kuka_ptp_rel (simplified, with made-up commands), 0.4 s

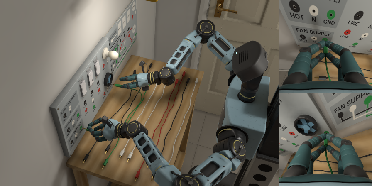R joints 117 32 -120 114 -155 58 46, 614 -54 118, 93 18 -32, 0 -86 -50, 0, tips 19 -4 132, 19 7 132, -19 10 132, -19 -7 132. L joints 125 68 -123 117 -138 43 -9, 620 271 139, 91 -8 -41, 0 -98 17, 0, tips 19 5 132, 19 -6 132, -19 -9 131, -19 9 131. Torso joints 566. Base. Camera 174 963 1169, 23 -66 -71, -94 -33 0

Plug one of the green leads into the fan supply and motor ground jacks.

R: PTP_REL {A1 -0.30, A2 -0.37, A3 0.09, A4 -1.43, A5 0.18, A6 -0.92, A7 -0.44}
R: GRIP(0.6)
L: PTP_REL {A1 -0.92, A2 -1.09, A3 0.05, A4 -1.60, A5 -0.40, A6 -0.92, A7 0.43}
